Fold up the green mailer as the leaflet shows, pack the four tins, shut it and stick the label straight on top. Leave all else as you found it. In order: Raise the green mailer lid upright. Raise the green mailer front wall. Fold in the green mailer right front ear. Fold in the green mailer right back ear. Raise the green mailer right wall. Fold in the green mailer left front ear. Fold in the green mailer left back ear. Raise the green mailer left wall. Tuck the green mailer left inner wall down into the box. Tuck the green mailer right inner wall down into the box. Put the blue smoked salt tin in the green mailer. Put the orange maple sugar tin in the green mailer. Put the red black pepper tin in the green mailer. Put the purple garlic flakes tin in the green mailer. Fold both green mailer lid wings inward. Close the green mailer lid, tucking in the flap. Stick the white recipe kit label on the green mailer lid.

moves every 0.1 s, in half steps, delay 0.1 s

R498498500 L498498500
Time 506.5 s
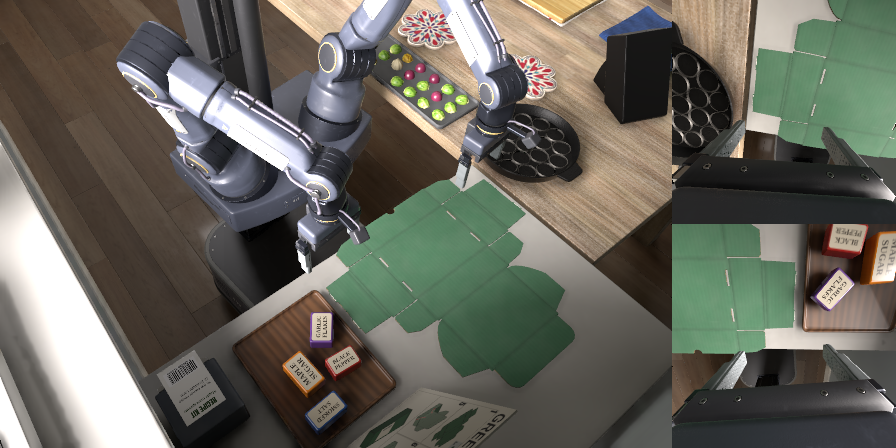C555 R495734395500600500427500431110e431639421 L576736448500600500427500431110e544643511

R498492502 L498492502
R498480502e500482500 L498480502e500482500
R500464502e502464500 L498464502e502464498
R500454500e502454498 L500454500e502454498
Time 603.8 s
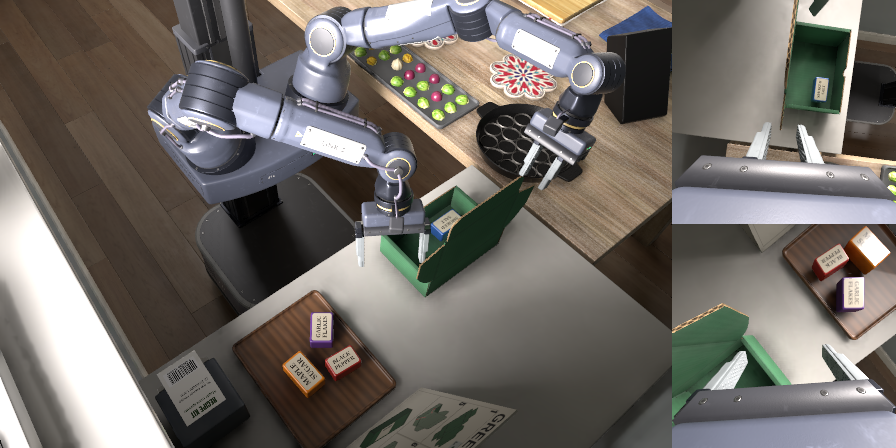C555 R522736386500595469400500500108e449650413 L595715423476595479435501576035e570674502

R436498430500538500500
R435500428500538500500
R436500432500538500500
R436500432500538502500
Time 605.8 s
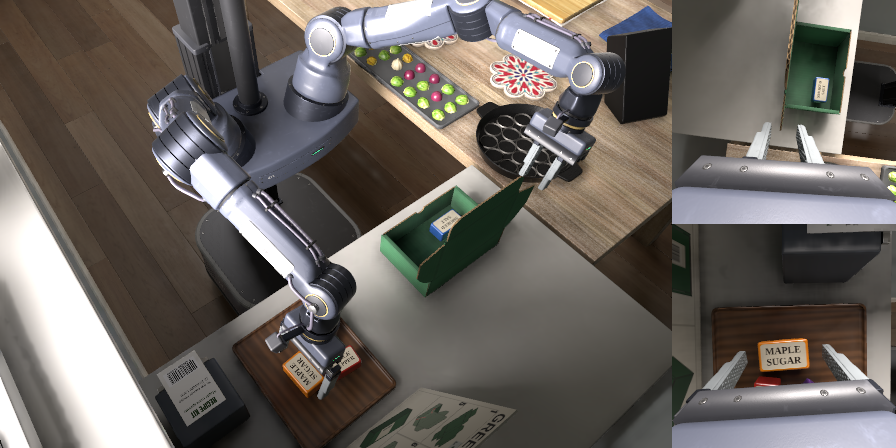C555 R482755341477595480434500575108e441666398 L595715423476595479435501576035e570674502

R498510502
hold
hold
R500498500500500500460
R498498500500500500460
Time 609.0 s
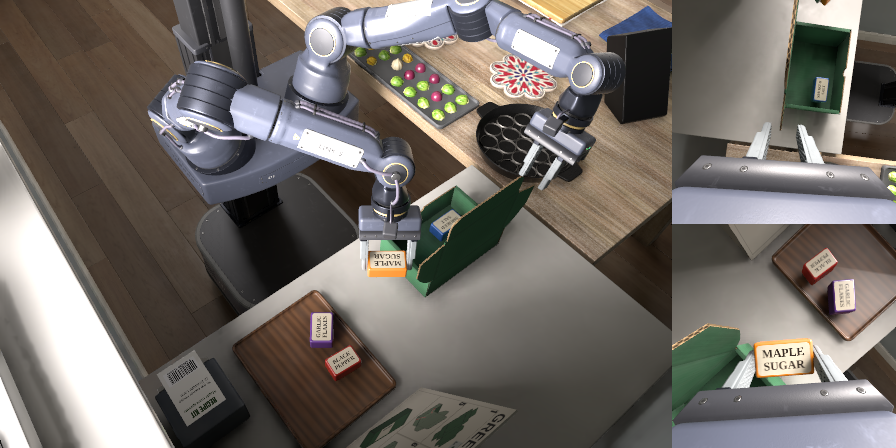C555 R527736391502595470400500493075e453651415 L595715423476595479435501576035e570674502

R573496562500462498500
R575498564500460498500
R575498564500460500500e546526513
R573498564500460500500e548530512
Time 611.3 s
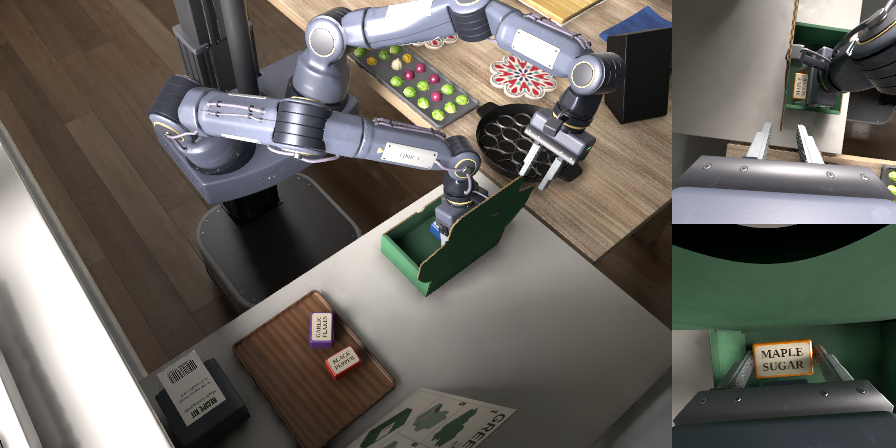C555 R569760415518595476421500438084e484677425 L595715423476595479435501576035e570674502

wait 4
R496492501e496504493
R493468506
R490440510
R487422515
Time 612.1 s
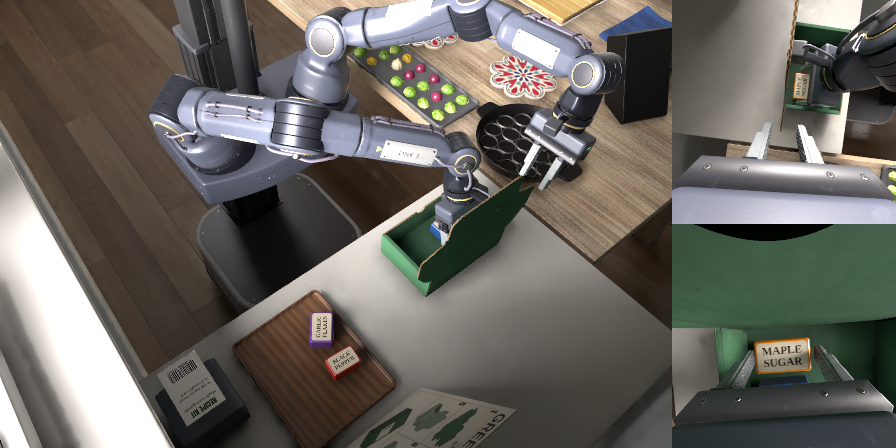C555 R568753416519595476421500438085e482674424 L595715423476595479435501576035e570673502

R487428515
R491454508
hold
hold
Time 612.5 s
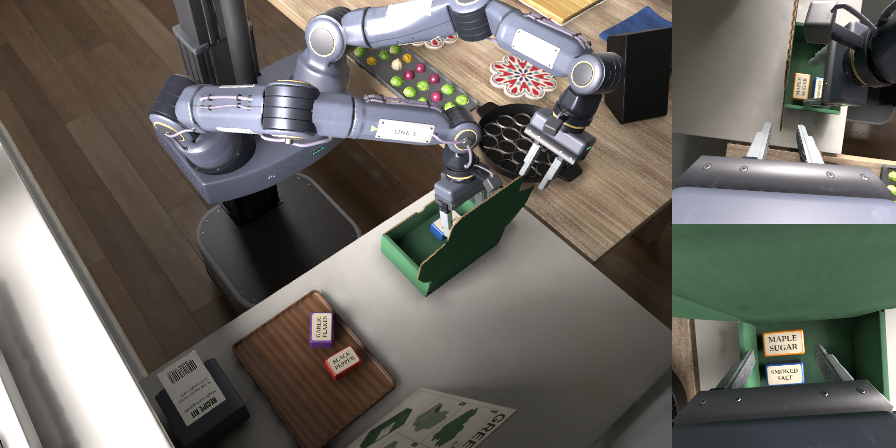C555 R566743417519595476421500438085e479668425 L595714423476595479435501576035e570673502

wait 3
R496498501
hold
R496498499
hold
hold
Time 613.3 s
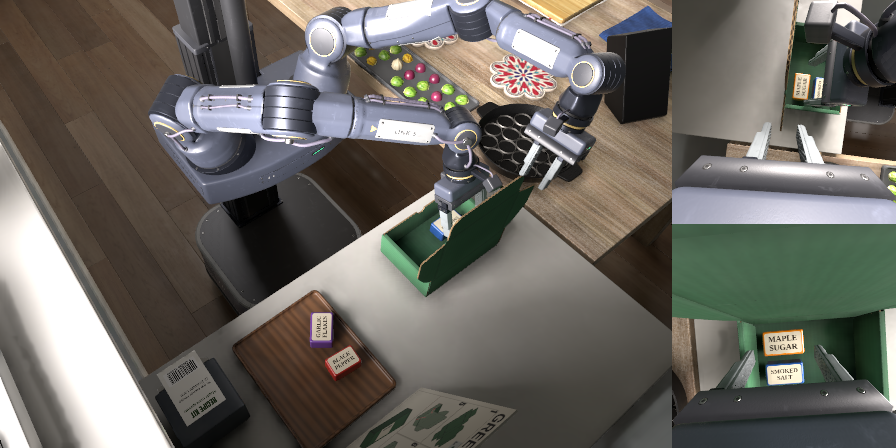C555 R566744417518595476421500438085e479668425 L595714423476595479435501576035e570673502

hold
R462478514500500498506
R427458522
R408454501500502500500e426438471
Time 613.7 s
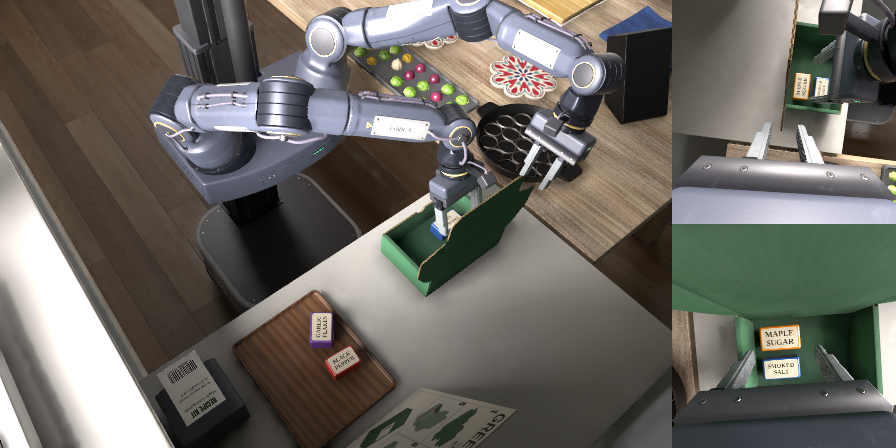C555 R559740420519595476421500438085e473661424 L595715423476595479435501576035e570673502

R410470470
R417484438500504502500
R428494421500504500500
R433498414500504500500
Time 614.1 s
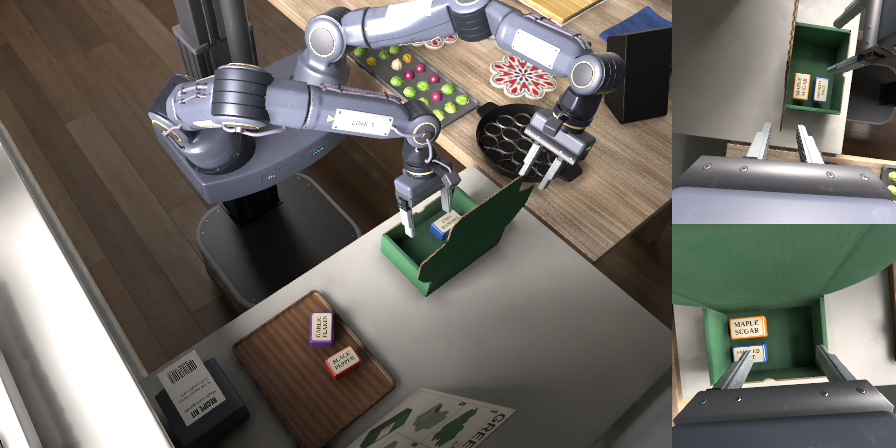C555 R543736409519595475420500440091e458653416 L595715423476595479435501576035e570674502

R433500414500504500500
R433498414500504500500e441498465
R433498414500504500500e442502467
R434498412e447504471
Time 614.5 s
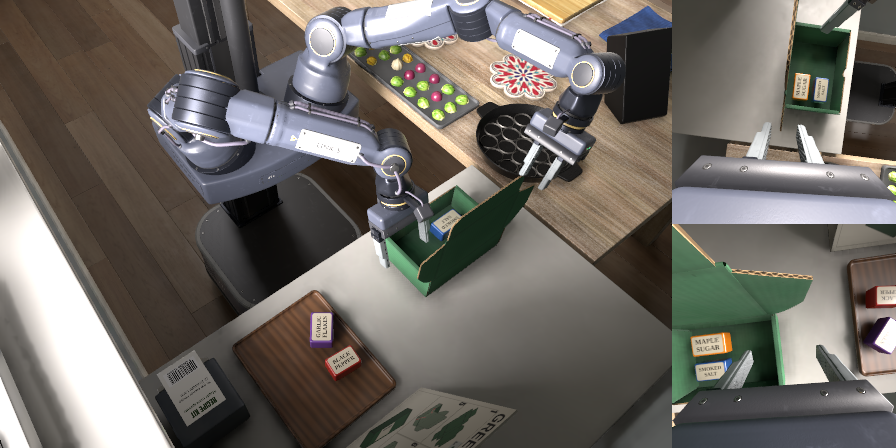C555 R529736390518595475418500442091e445652410 L595715423476595479435501576035e570674502

R439500415500502500500e452506476
R440500413500504500500e456508477
R440500411500504500500e460512476
R442498410500504500500e464514477
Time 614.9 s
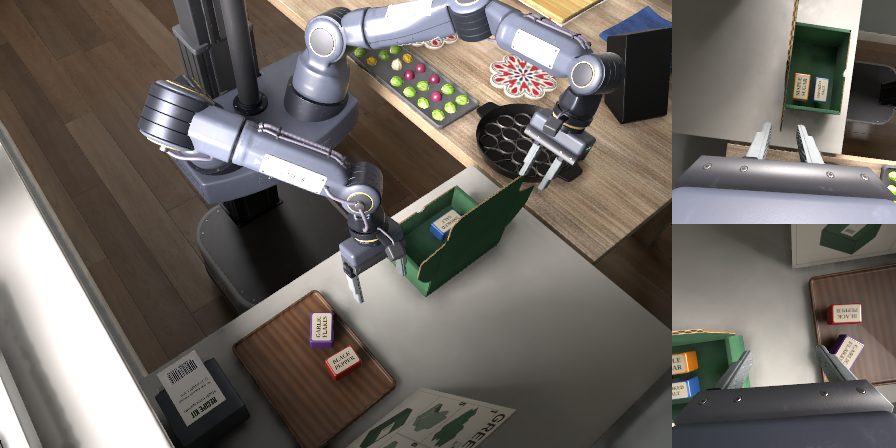C555 R518736374517595475417500444091e437652406 L595714423476595479435501576035e570674502

R444498410500504500500e467518478
R444498412500504500500e471520478
R445504416498504500500e475524477
R454528430
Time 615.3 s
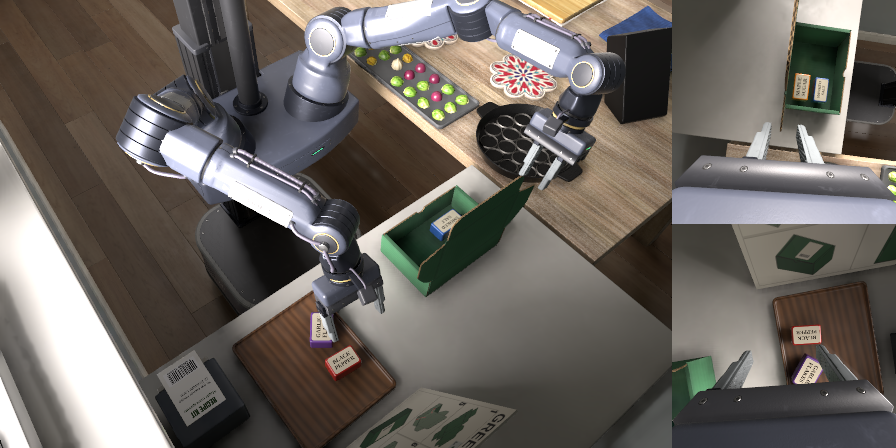C555 R505736353517595474416500446091e427656400 L595714423476595479435501576035e570673502

R466550448500502500500
R482540473
hold
hold
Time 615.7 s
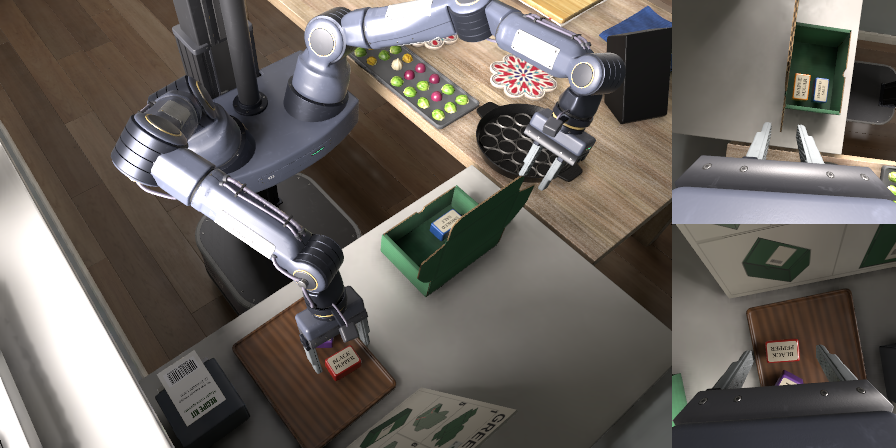C555 R501744345516595474415500447091e426661397 L595714423476595479435501576035e570674502

R500498502
R500504502
R502530502
R505558503
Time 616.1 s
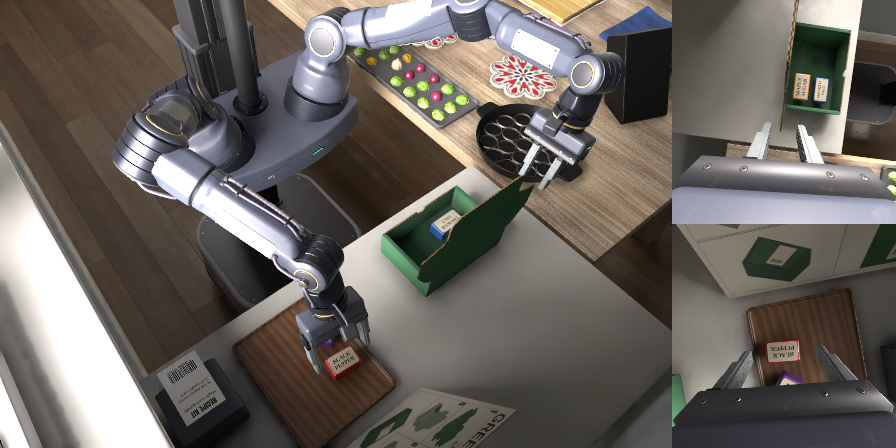C555 R501744345516595474415500447091e427661397 L595714423476595479435501576035e570674502

R503566503
R501556504
R498534502 L498498502
hold
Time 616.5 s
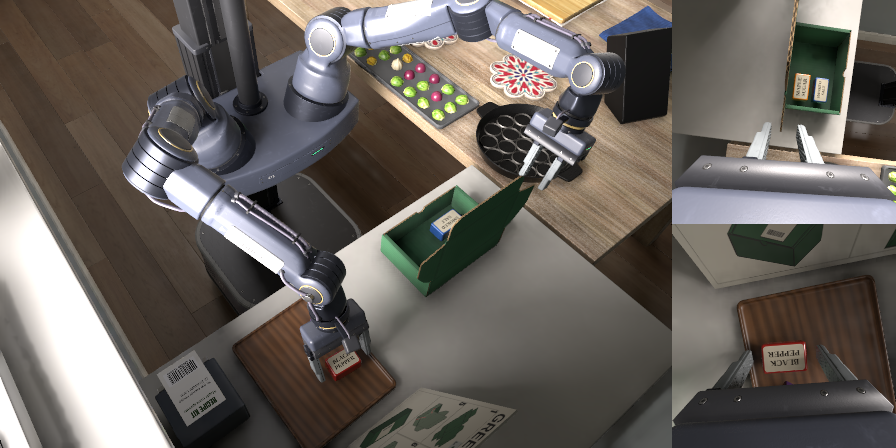C555 R502758346516595474415500447090e430667394 L595714423476595479435501576035e570674502

hold
hold
R498502500498502500460
R498502500498502500460
R498502500500500502460
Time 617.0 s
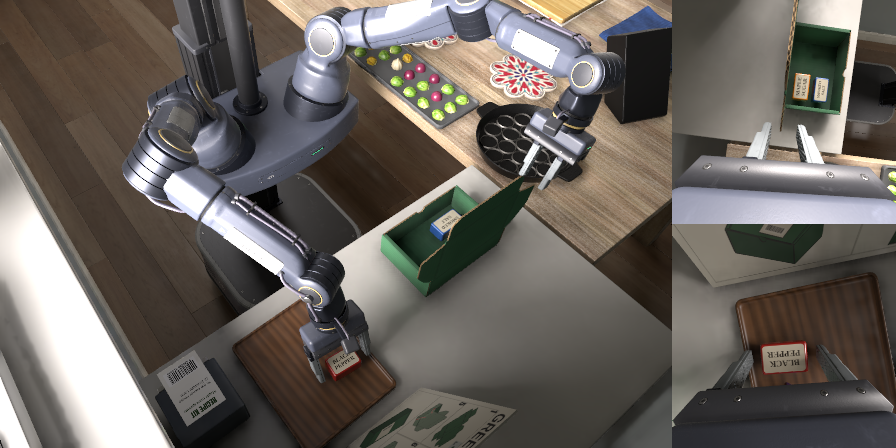C555 R502758346517595474415501447090e430666394 L595714423476595479435501576035e570674502

R498502500500500502500
hold
R496500501498500502470
hold
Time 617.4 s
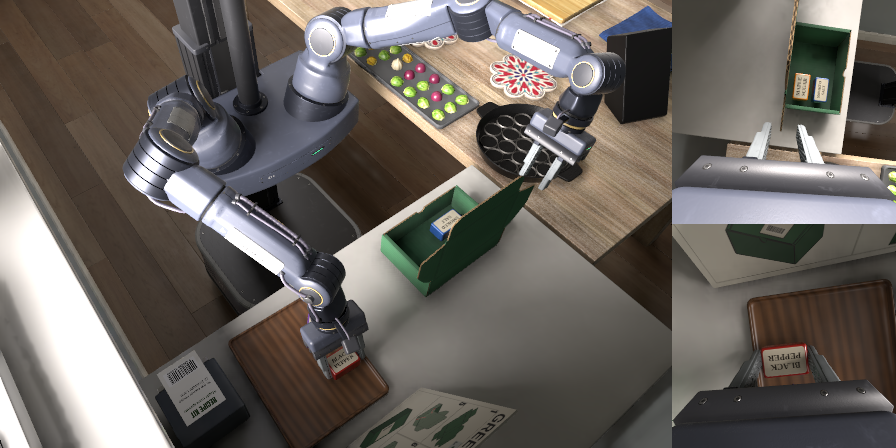C555 R502758346517595474415501447060e430667394 L595715423476595479435501576035e570674502

hold
hold
R496502501
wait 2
R496456501
R498412502e487468515
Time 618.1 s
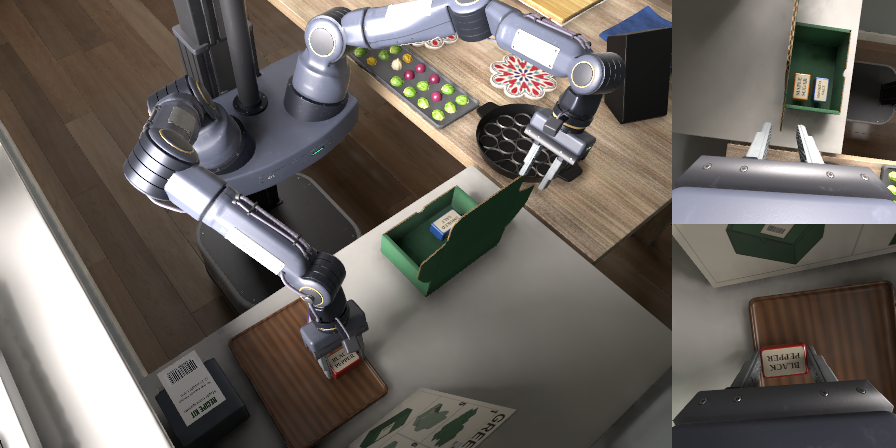C555 R502755346516595474415500447060e430665395 L595715423476595479435501576035e570674502

R510390518e489458523
R519410539500498500500e497462525
R535442566
R545470586500496500500
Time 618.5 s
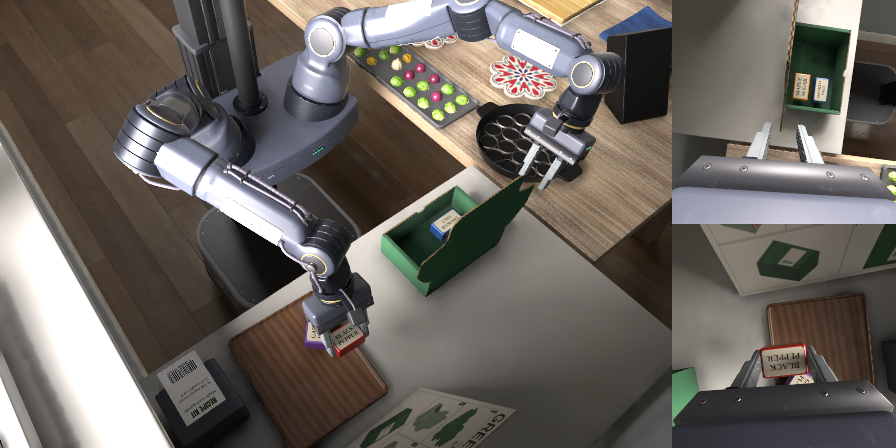C555 R506737353517595474416500446060e428656400 L595714423476595479435501576035e570674502

R549492596500494500500
R552496599
R551498595500496500500
R553498595500494500500e540494516
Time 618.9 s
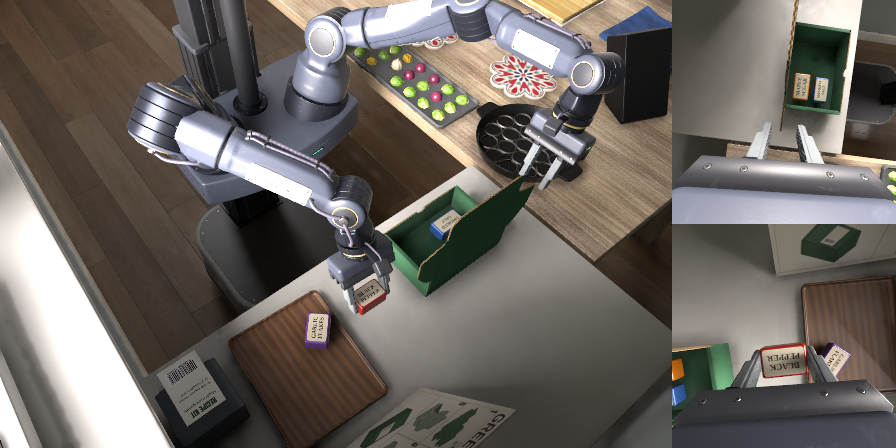C555 R517736374517595474417500444060e435651406 L595714423476595479435501576035e570674502

R557498592500494500500e546502515
R564500589502496500500
R571498585502494500500
R574500580500494500500
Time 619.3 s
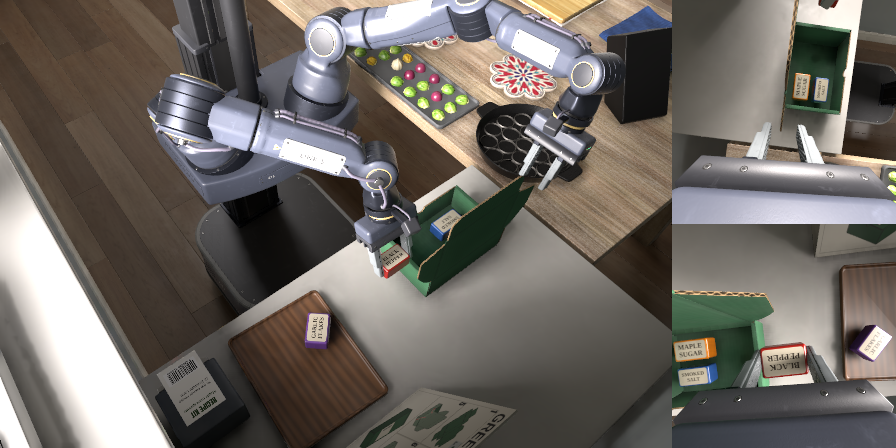C555 R531736393518595476420500440060e446652410 L595715423476595479435501576035e570674502

R575510564500496500500
R577522545500496498500
R569540516e566550504
R554556493e556558496
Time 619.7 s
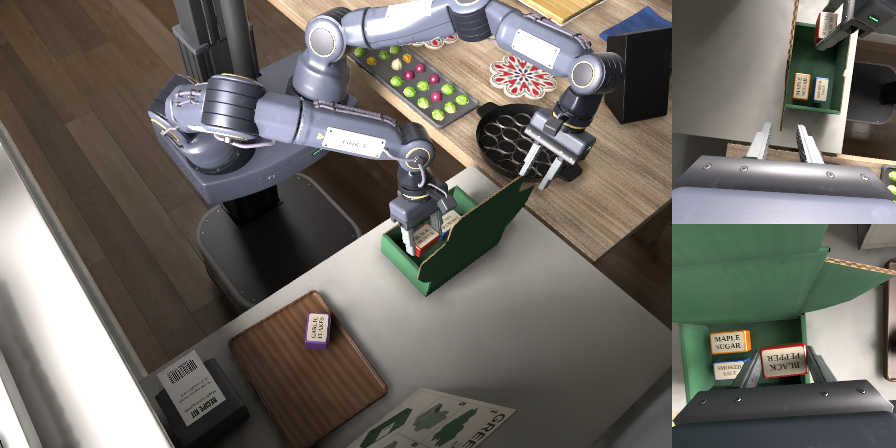C555 R547741402519595476421500438060e461659414 L595714423476595479435501576035e570674502

R530572487e541554491
R511580494e528544490
R500566498e519534492
R496550499
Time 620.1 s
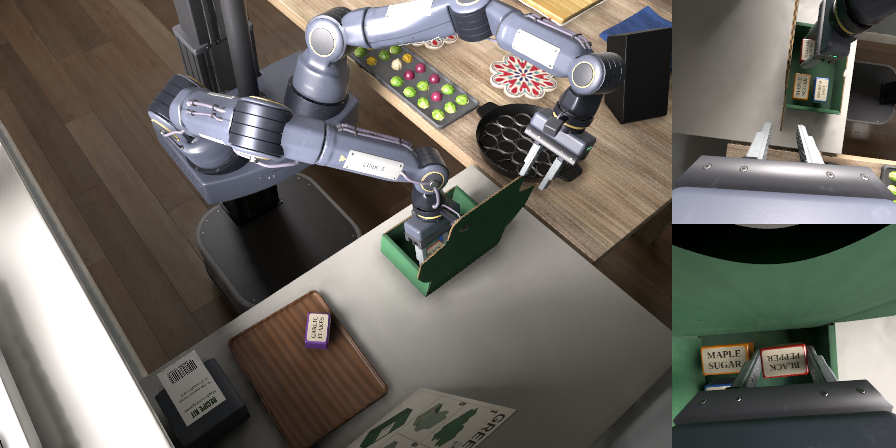C555 R551756401519595476421500438060e468668413 L595714423476595479435501576035e570673502

R496524501
R496506501
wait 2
R496504501500500502510
hold
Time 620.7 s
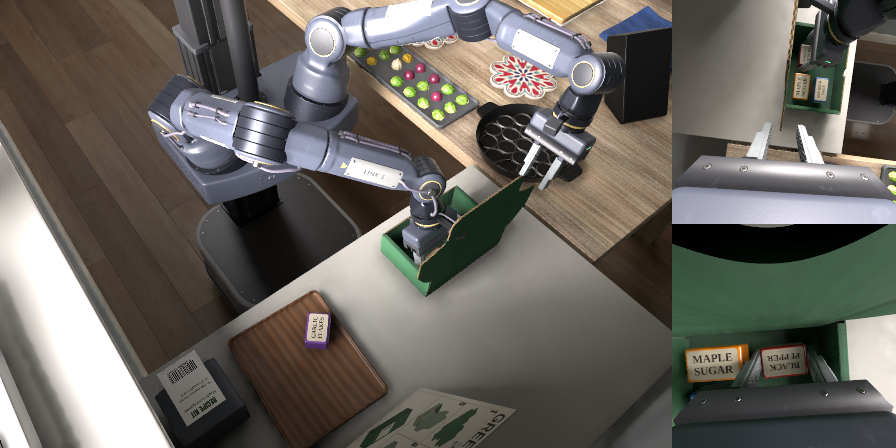C555 R551759401519595476421500438060e469669412 L595714423476595479435501576035e570674502

hold
hold
hold
hold
hold
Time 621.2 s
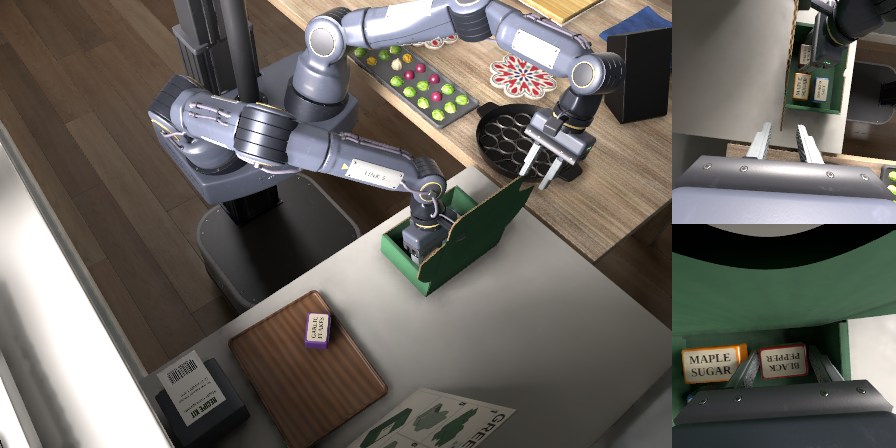C555 R551760401519595476421500438070e469669412 L595714423476595479435501576035e570674502

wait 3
R495482503
R491452508
R489430515
R487424515
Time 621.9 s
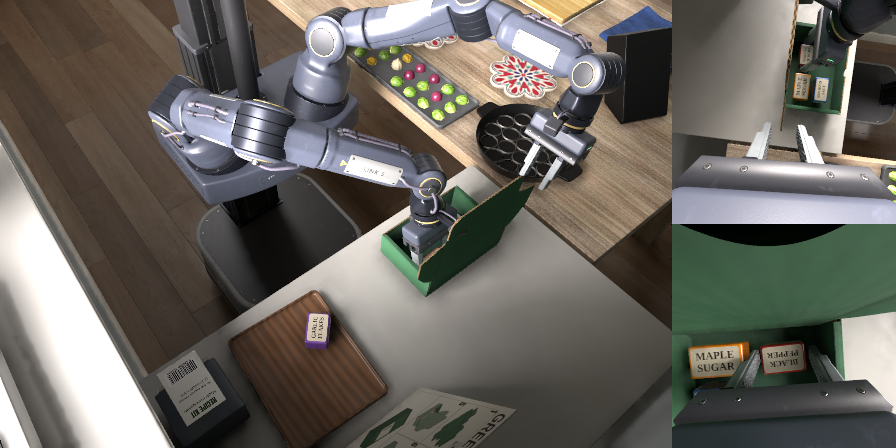C555 R550753402519595476421500438070e466664414 L595715423476595479435501576035e570674502

R488440513
R493470508
hold
hold
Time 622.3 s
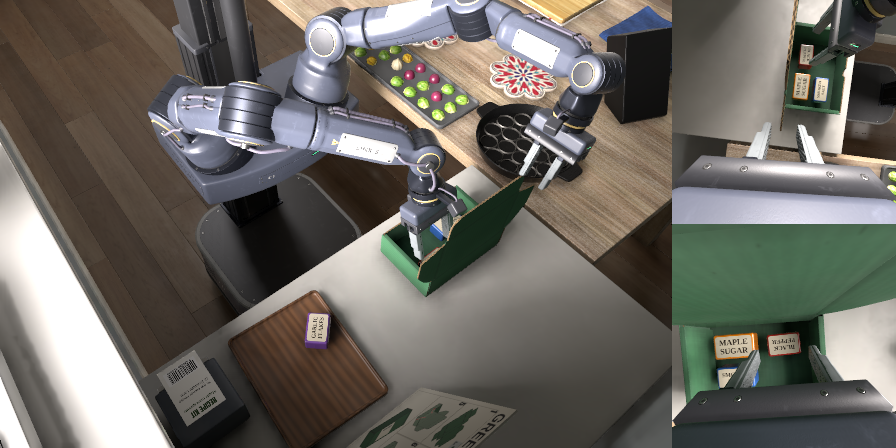C555 R549743404519595476421500438070e464660415 L595714423476595479435501576035e570674502

hold
R462478512500500498511
R427458520500498498500e435450491
R409456505500490500500
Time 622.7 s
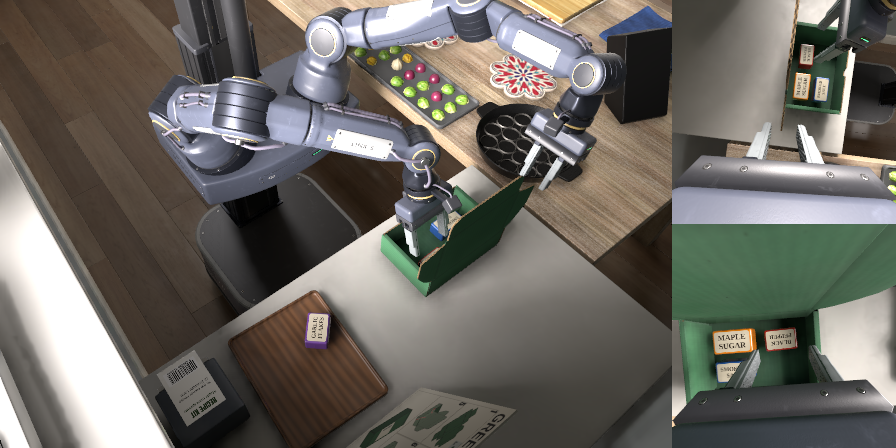C555 R542739406520595476422500438070e457654414 L595715423476595479435501576035e570674502

R410470480500480502500
R419486454500472500500
R426494440500466500500
R428498434502464500500
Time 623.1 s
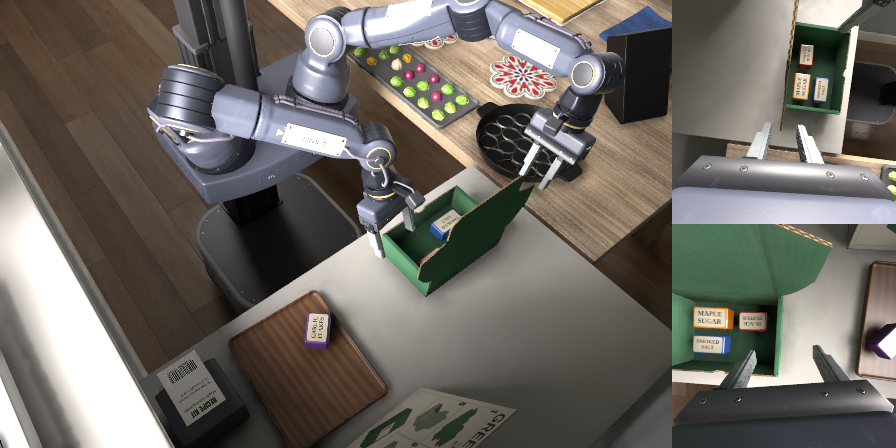C555 R525736398524595480435500424081e439649410 L595715423476595479435501576035e570674502

R428500432500464500500e417514465
R430500433500464500500
R430500433500464502500
R430500431500464500500
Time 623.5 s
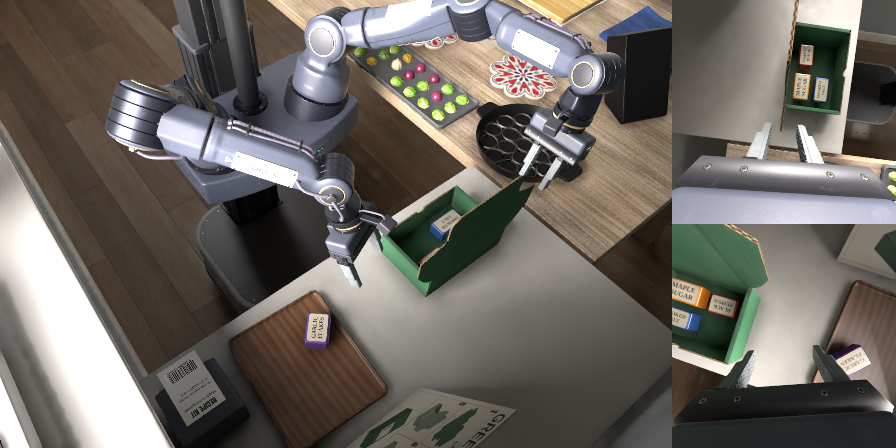C555 R510736383528595487457500410081e421651403 L595714423476595479435501576035e570674502

R430500433500464500500
R428500434500462500500
R431504435500464500500e444538477
R444528449498472500500
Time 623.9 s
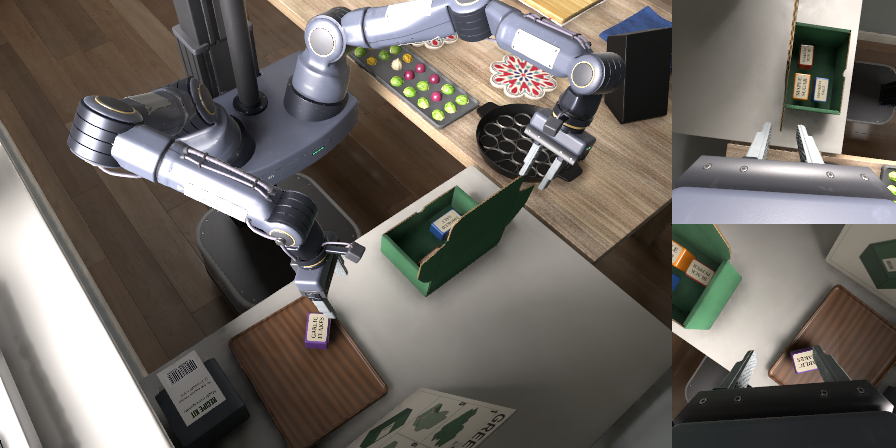C555 R496736369531595495482501402081e408657399 L595714423476595479435501576035e570674502

R457550462498478500500
R480540482
R492516493500496500500
hold
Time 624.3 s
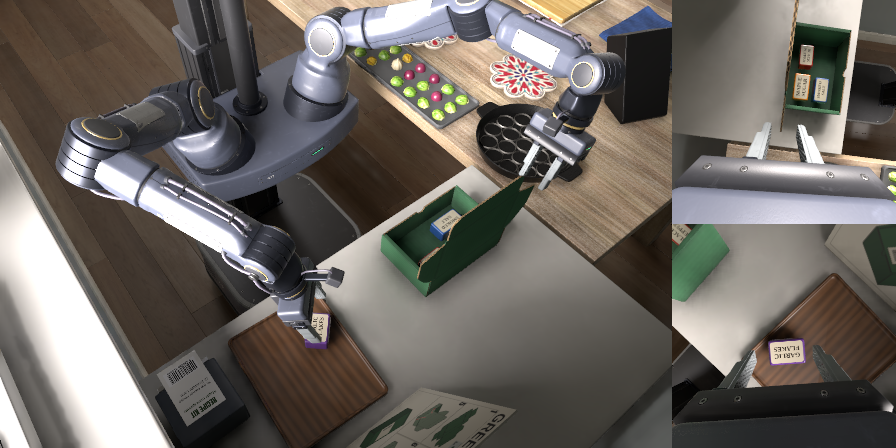C555 R490744363531595498492500400081e404663396 L595714423476595479435501576035e570674502

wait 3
R500498502
hold
R500498502
R500498502
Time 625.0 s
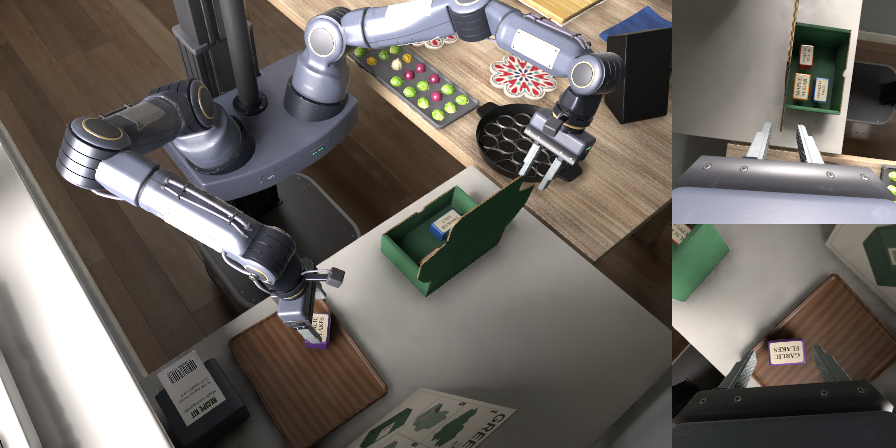C555 R491743364531595498492500400081e404663396 L595714423476595479435501576035e570674502

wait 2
R500530500
R502560500
R500570500
R500558500
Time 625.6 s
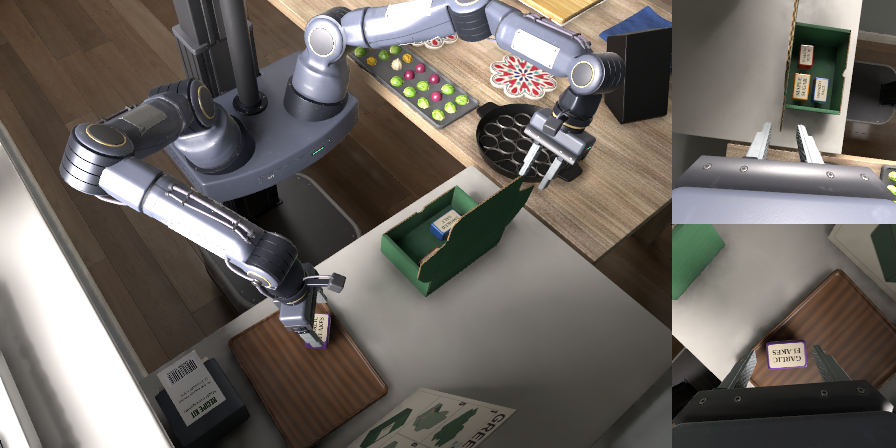C555 R491752363531595498492500400081e406667393 L595714423476595479435501576035e570674502

R498534500
R498510502
hold
hold
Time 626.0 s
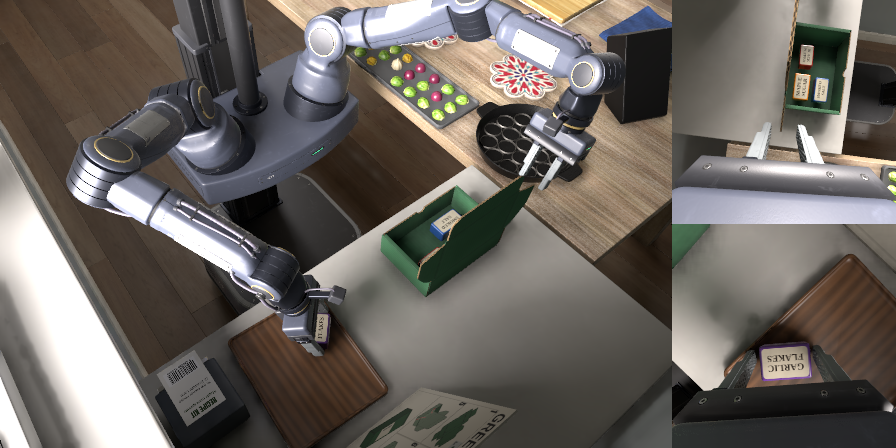C555 R491758363531595498492500400081e407669392 L595714423476595479435501576035e570673502

R500498500500500500468
hold
hold
R498498502
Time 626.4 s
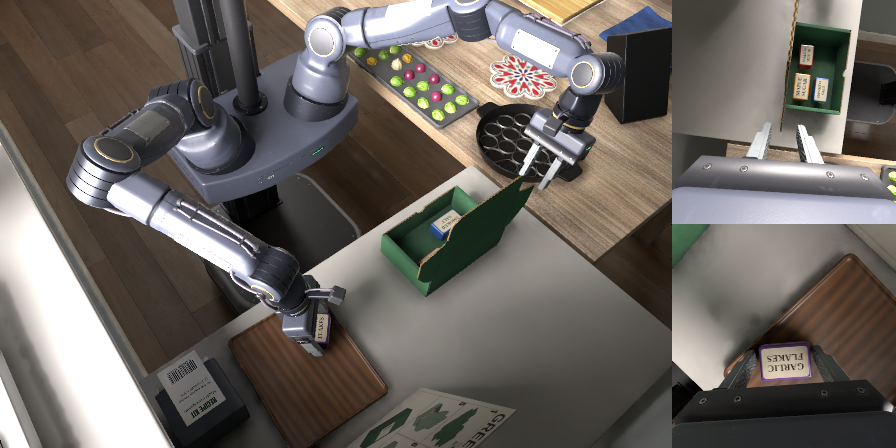C555 R491758363531595498492500400074e407669392 L595714423476595479435501576035e570673502

hold
hold
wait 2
R498454502e493488508
R501412504500502500500e490468519
